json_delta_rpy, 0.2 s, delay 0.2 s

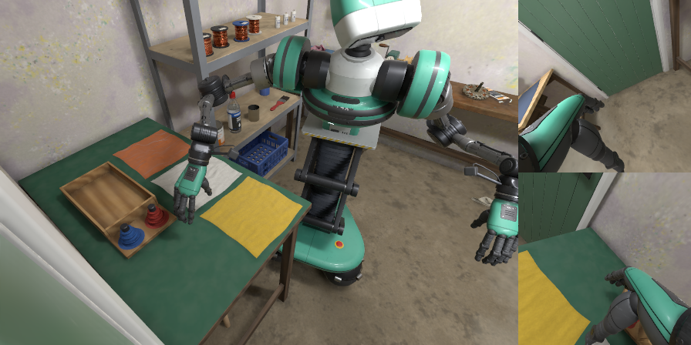R 537 -321 877, 0 -1 -100, 100 -1 0, 96, tips 15 -12 123, 21 104 125, 4 106 125, -13 107 122, -28 102 104. L 311 460 834, 0 0 -100, -100 0 0, 96, tips 15 12 123, 21 -106 124, 4 -106 125, -13 -107 122, -28 -104 102. Base. Camera 929 54 1488, -67 -30 -68, -39 92 -1

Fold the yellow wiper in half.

{"right": {"position": {"x": 6.5, "y": 14.0, "z": -0.3}, "rotation": {"roll": 0.1, "pitch": 0.1, "yaw": 1.4}}, "base": {"forward": -0.7, "left": -2.1, "turn_left": -1.1}}
